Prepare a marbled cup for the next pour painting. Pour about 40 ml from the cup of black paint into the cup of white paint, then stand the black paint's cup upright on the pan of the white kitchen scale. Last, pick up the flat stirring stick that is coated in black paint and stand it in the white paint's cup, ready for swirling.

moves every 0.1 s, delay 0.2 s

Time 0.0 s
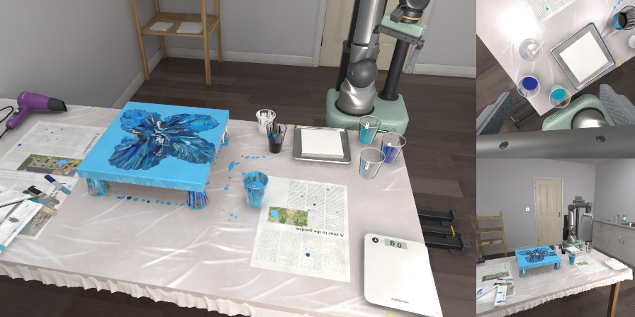C540 R609626504484599498422488561110e618580595

hold
R498502500500501501500
R494506501500503501497
R487513503500506502500
R480520504500510504497
R474526504499513506500
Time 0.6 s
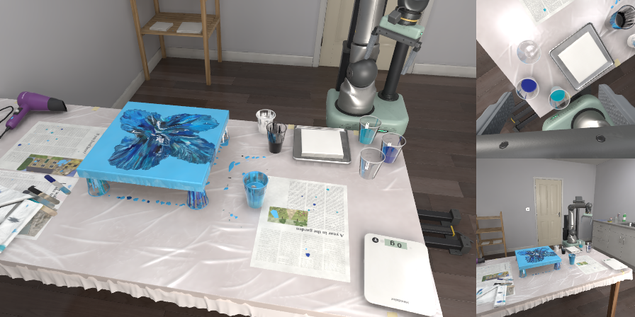C540 R607628505482598498424487563107e618580595

R469531505498515507497
R466533507498516508500
R466533506498516508500
R467533506497516508500
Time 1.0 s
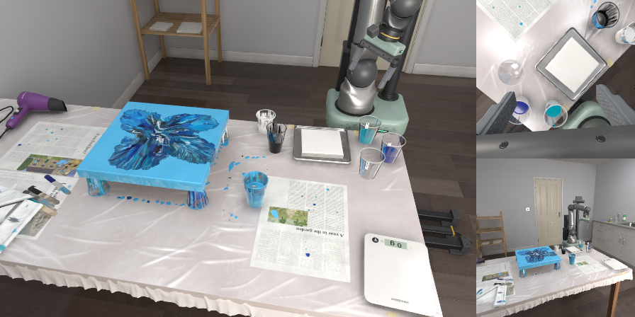C540 R592642507472596502443482580101e618580596

R467534506497516508495
R466534506497516509500
R466533506496515509497
R467532506495515509500
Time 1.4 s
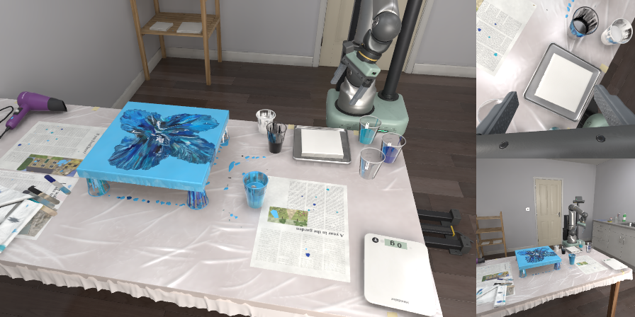C540 R579655510463593506464479591096e619580593

R467533506495515509497
R467533506495514509500
R467532506494514509497
R467533506493514509500
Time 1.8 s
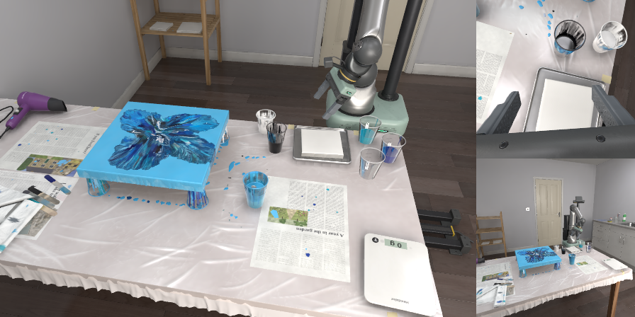C540 R565670513452587510488483598090e619580586

R467533506493514510500
R470530505494513509500
R473527504494511508497
R479520503495508507500
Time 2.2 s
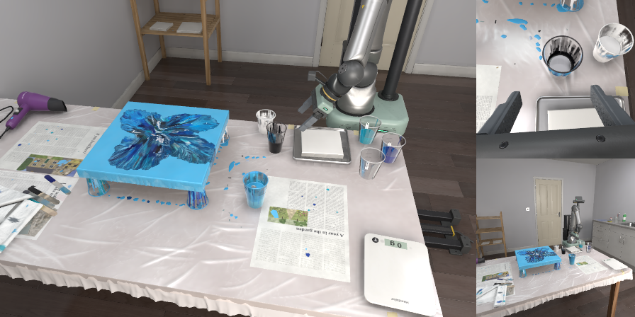C540 R548686516442580514514493599087e616582569

R487513503497505504500
R493507502498503502500
hold
hold
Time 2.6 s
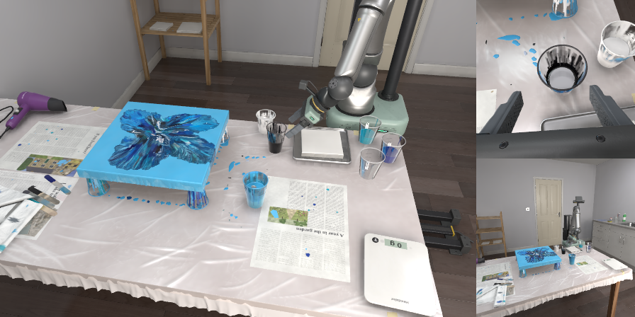C540 R542693517438577515523500597084e615584561

R500500500
R499506501
R498513503
R495522506
R493529508500500500495
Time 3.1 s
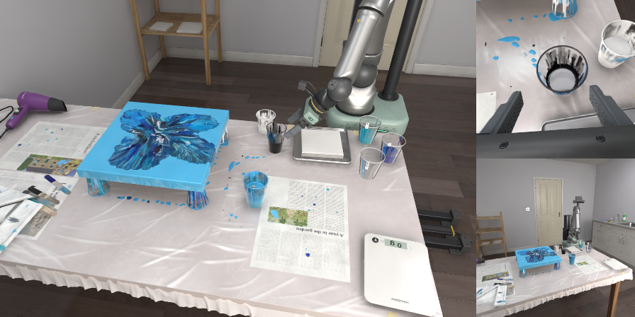C540 R542694517438577515523500597084e615584560

R491529507
R489525506500500500495
R487521504
R487517503
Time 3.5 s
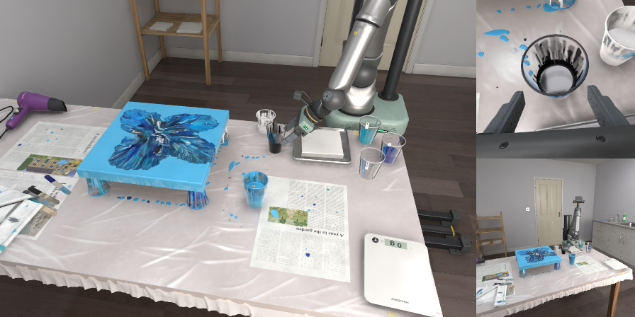C540 R538706520438577515523500597074e612589548

R490511503
R494507501
R497504500
R499501500500500500497
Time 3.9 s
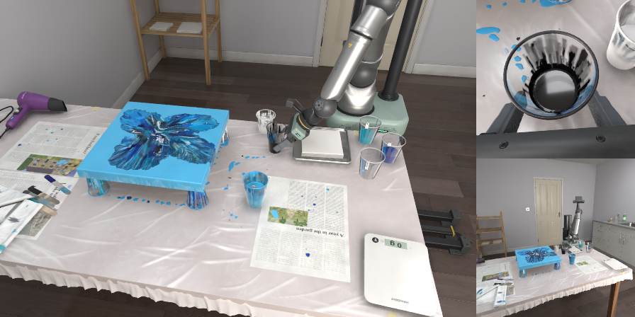C540 R533713522438577515524500597074e610592543

R500499500500500500497
R500499500500500500495
hold
R500500500500500500495
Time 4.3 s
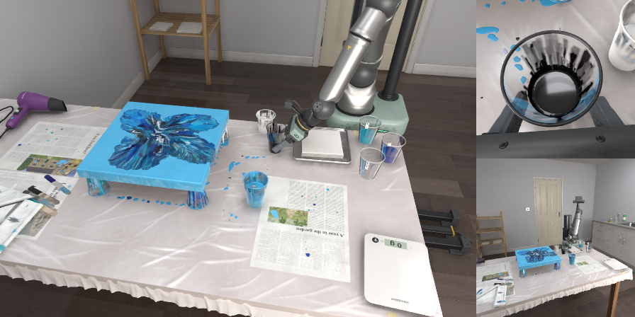C540 R533714522438577515523500597071e609593542

hold
R500500500500500500495
hold
R500500500500500500495
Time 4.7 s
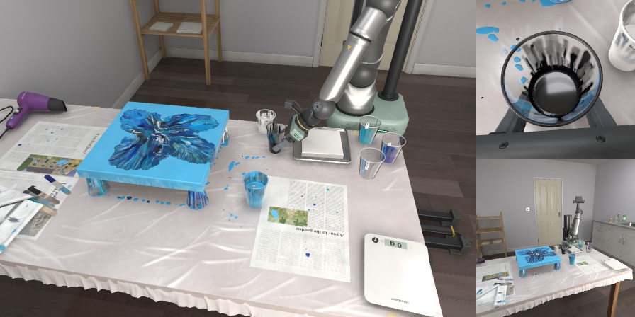C540 R533714522438577515523500597057e609593542

hold
hold
R500500500500500500505
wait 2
R500496500
R500490500
R501481501500501500500
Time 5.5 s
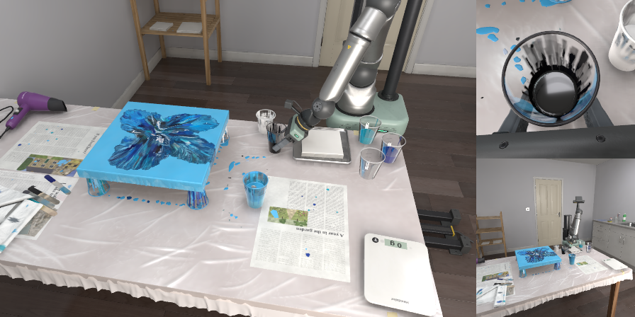C540 R533714522438577515523500597056e609593542

R502474503500502499500
R503470507499504498500
R505470511499507496500
R507475514498510493500
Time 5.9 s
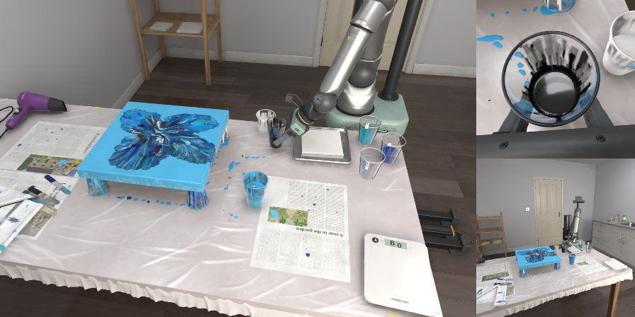C540 R533706522438577516525500597056e610588550

R508483516497512492500
R509490517496512491500
R510494516496512490500
R509495515495512490500
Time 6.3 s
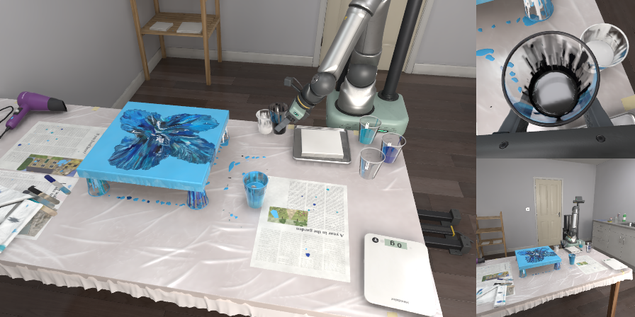C540 R536695528448583521538500592056e611583563

R509496514495511490500
R508496513495510491500
R507497510495508493500
R505497508496506495500
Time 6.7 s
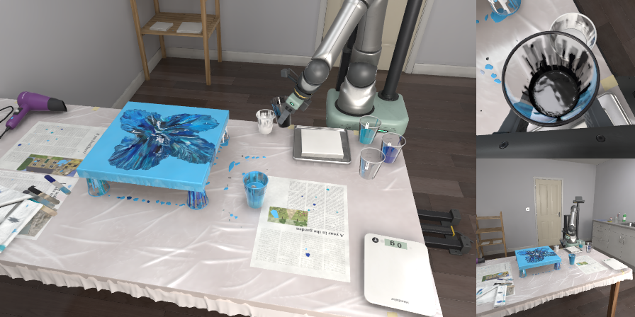C540 R540693535465591522554500584056e611582570

R503498505498504497500
R501499502499502498500
hold
hold
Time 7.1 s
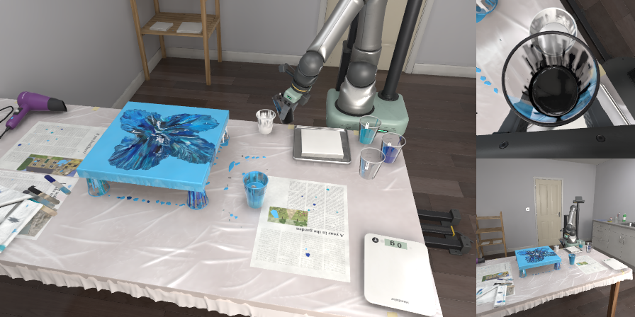C540 R543692539475595519562500579056e612581574

hold
hold
R500501500499500499500
R500502500497500497500
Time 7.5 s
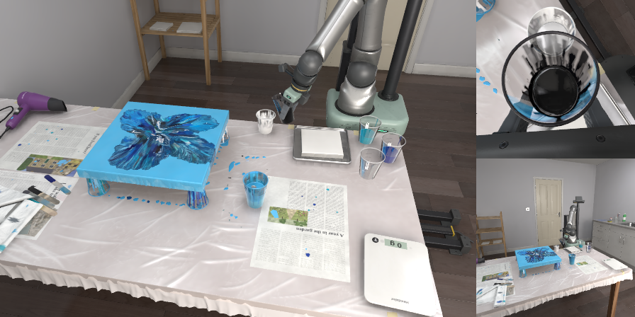C540 R543692539476595519562500578056e611581574

R500504501495500493500
R499506501493500490500
R499508501491500488500
R499508501490500487500
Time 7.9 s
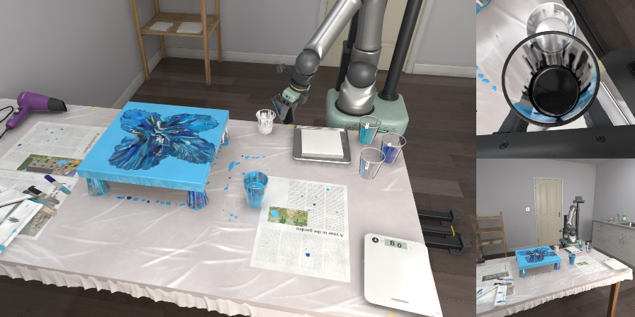C540 R543693539483598514562500578056e610581574

R499507501489500487500
R499506501489500487500
R499505501490500487500
R499502500490500487500
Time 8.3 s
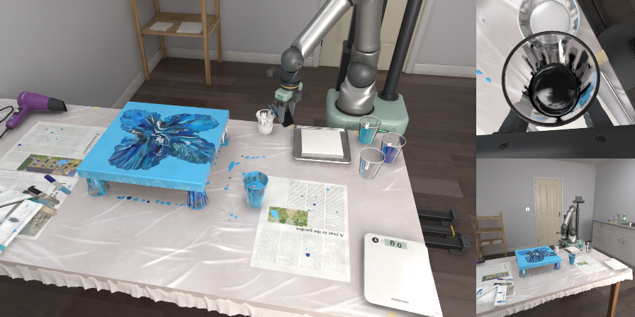C540 R542696539500600500562500578056e606582572

R501500500490500487500
R501498499490500488500
R501497498491500489500
R501497499492500490500
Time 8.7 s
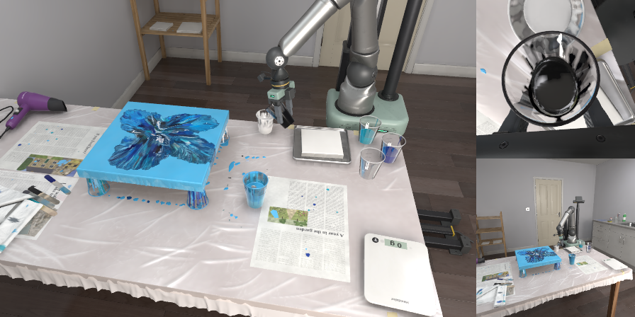C540 R542697539522596483562500578056e596585569

R500497500494500492500
R499497501495500494500
R500497500496500495500
R500497501496500495500
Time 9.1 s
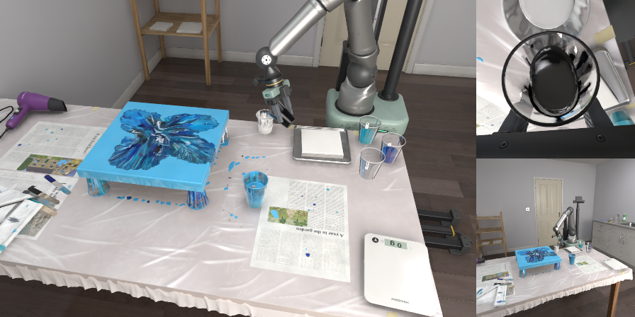C540 R542696539534590473562500578056e592587568

R500497501496500495500
R499497501496500495500
R499498500497500495500
R499498500497500495500
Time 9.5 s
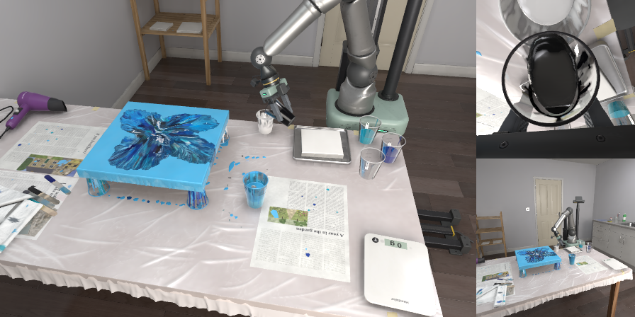C540 R542695539540585467562500578056e588588568

R500498501497500496500
R500498501498500497500
hold
R500499500499500499500
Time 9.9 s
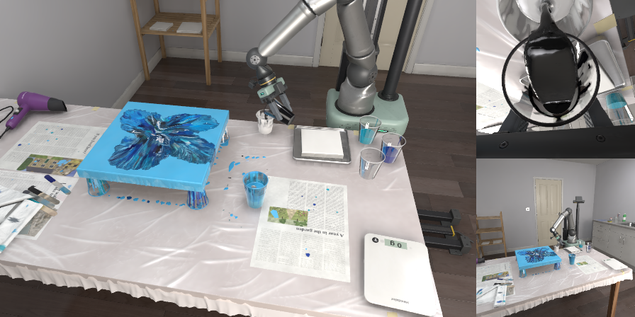C540 R542694539546581463562500578056e585589568

hold
hold
hold
hold
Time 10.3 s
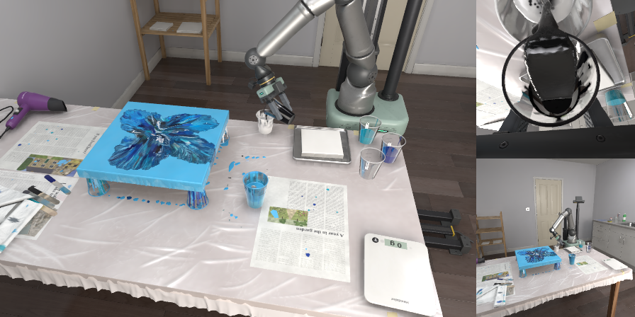C540 R542694539548579462562500578056e584590568

hold
hold
hold
hold
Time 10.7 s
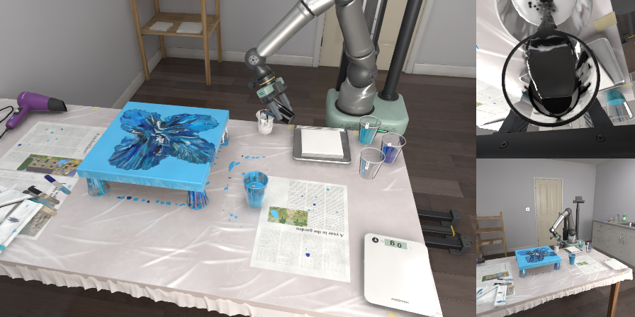C540 R542694539548579462562500578056e584590568

hold
hold
hold
hold
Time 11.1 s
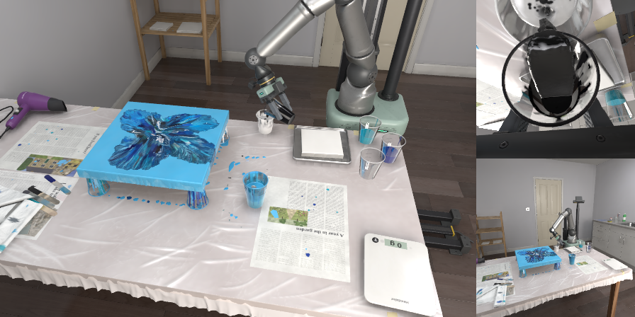C540 R542694539548579462562500578055e584590568

hold
hold
hold
hold
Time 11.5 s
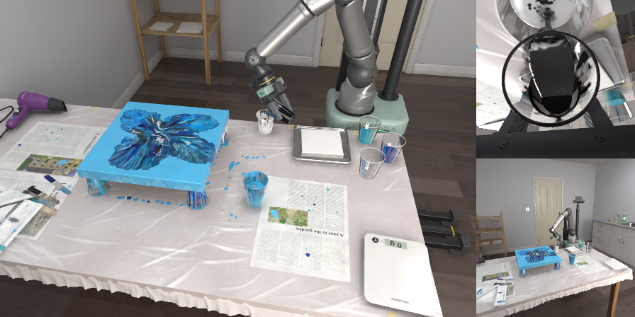C540 R542694539548579462562500578055e584590568

R500501499501500502500
R500502499503500504500
R501503500505500507500
R501505500508500510500
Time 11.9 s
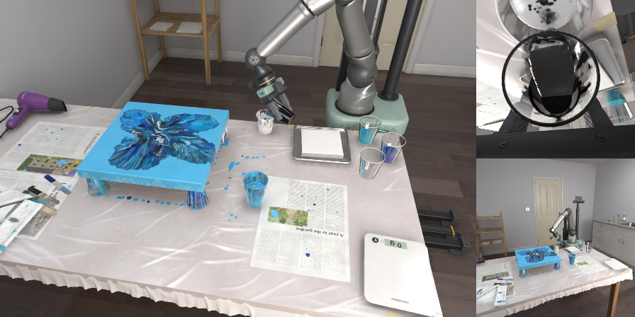C540 R542694539547580462562500578055e584590568

R501506500510500512500
R500506499511500513500
R500505500511500514500
R499504501511500515500
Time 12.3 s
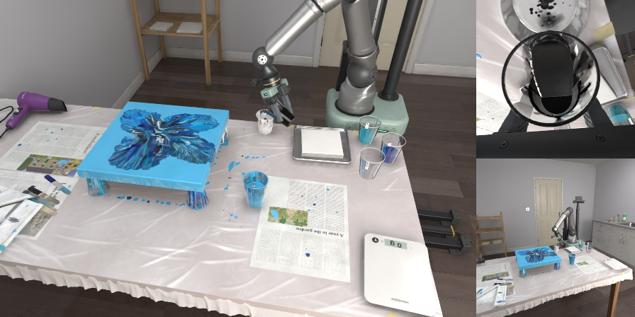C540 R542696539535589472562500578055e591587568

R499502501512500515500
R499498501512500514500
R500493500511499514500
R501489500511500514500
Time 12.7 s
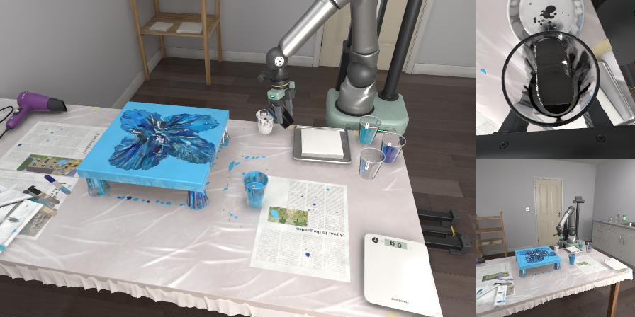C540 R542698539512599491562500578055e602583571

R501486499511500514500
R502483498511500514500
R503482494511499514500
R504482490511498515500
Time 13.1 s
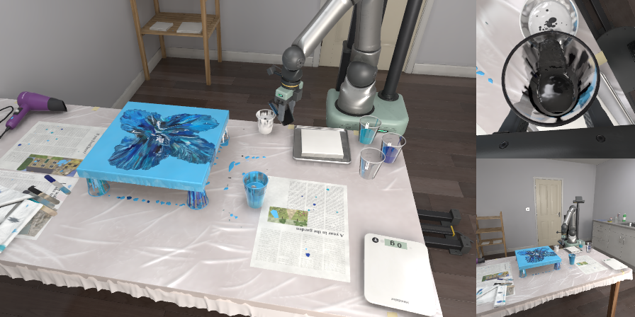C540 R542693539491599508562500578055e610581575

R506482482510496515500
R508482476510495514500
R510483470509493513500
R511484466508492512500
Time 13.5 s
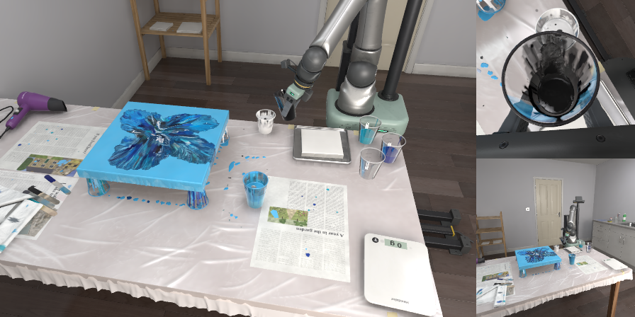C540 R544686535471593521559501581055e613581577

R513486462507490511500
R514490458505488509500
R516494455502485506500
R518497452501483503500
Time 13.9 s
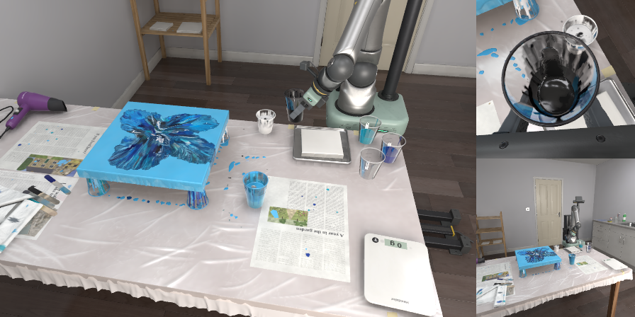C540 R549679520451583527548500587055e615581570

R519499449501483501500
R519500449500482501500
R519500449500482501500e507506481
R520500449500482500500e508506480
